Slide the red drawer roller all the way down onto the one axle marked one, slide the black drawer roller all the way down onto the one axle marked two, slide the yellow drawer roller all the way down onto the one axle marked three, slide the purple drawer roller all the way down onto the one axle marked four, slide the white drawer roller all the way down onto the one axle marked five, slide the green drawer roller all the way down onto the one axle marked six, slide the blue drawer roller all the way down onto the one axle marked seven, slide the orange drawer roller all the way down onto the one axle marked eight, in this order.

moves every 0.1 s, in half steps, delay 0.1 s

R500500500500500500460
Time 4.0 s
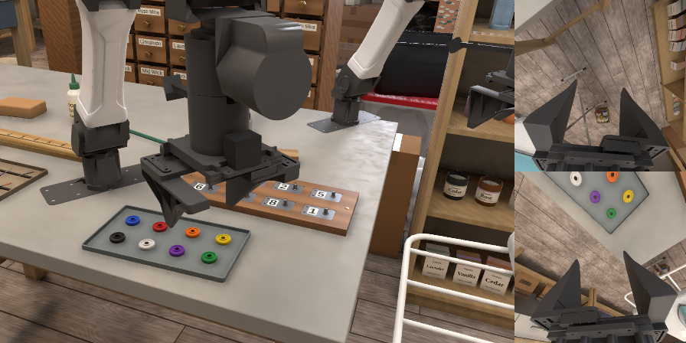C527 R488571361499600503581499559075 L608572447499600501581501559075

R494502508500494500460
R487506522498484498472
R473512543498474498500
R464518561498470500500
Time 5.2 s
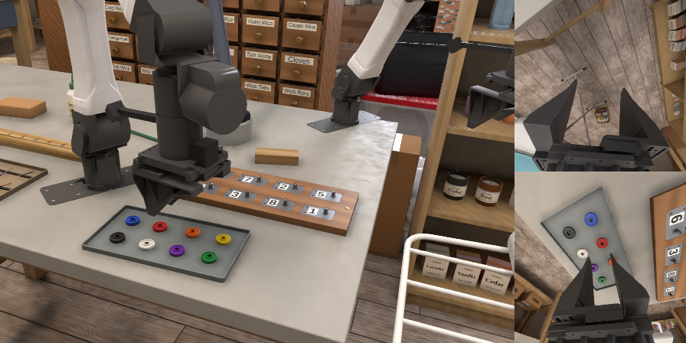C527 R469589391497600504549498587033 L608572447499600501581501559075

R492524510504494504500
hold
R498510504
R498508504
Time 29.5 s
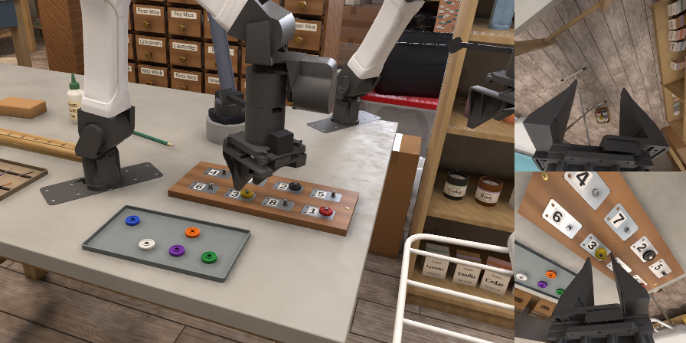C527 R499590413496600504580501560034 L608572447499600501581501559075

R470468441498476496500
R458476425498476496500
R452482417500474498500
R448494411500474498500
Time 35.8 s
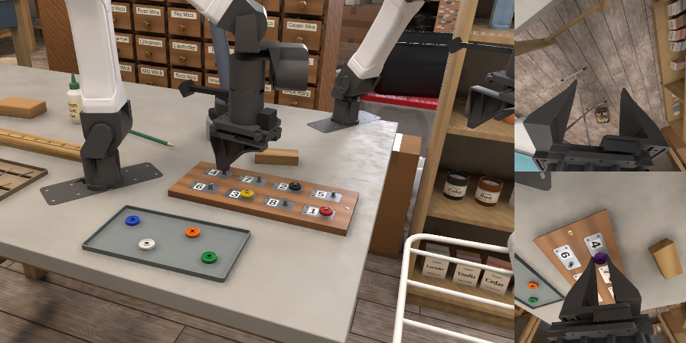C527 R489592432495600505548498588021 L608572447499600501581501559075

R496512502
R498516502502498504500
R498516502
R496518502
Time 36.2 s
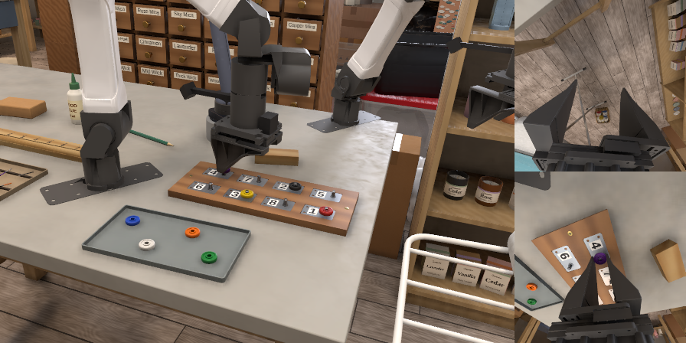C527 R489593432493600505548499588021 L608572447499600501581501559075

R496516502502500500500
hold
R496512502
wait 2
R498504502500500500513
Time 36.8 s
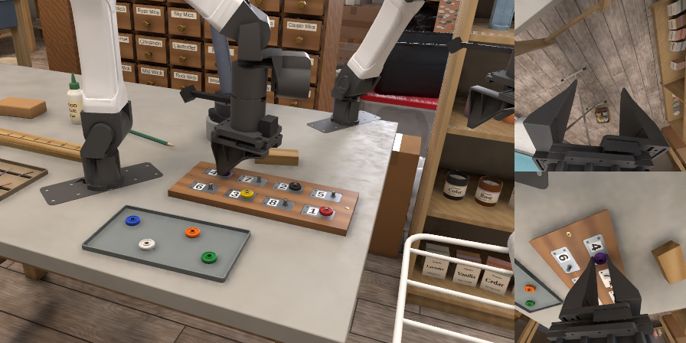C527 R489594431493600505548499588021 L608572447499600501581501559075

R500496502500500498500
R502490502
R504484500500500496500
R506478500
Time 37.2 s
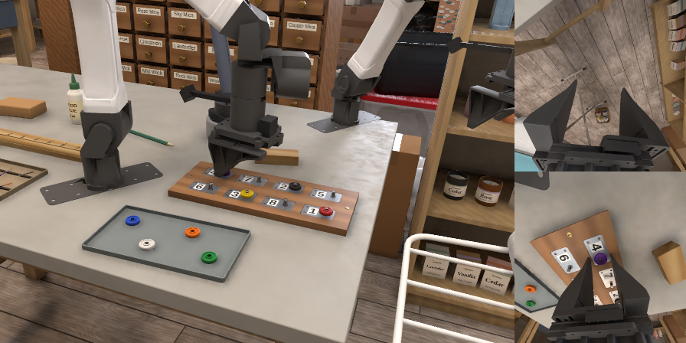C527 R488594432492600505548499588034 L608572447499600501581501559075

R508470498
R506466486500500494500
R495464472
R475468451500500498500
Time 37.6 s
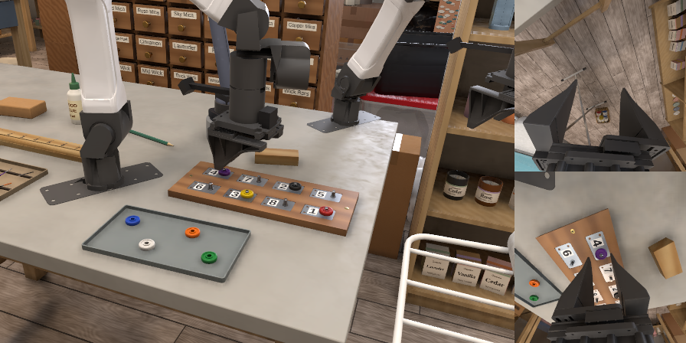C527 R488590430494600505547499588034 L608572447499600501581501559075

R456476433500500500500
R450484419
R446492411500498500500
R450498403
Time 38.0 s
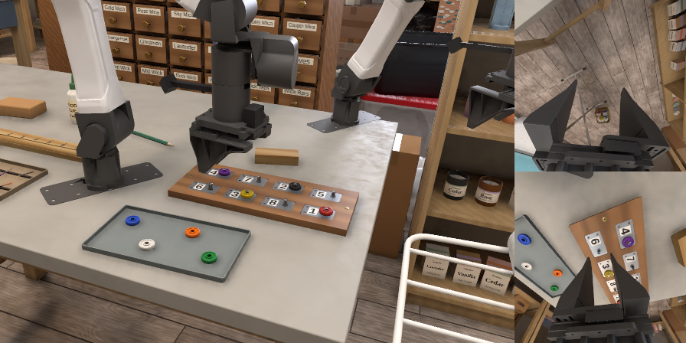C527 R482586417495600505548498588034 L608572447499600501581501559075

R455504395500498500500
R453510395
R453516397
R455520395500498500500
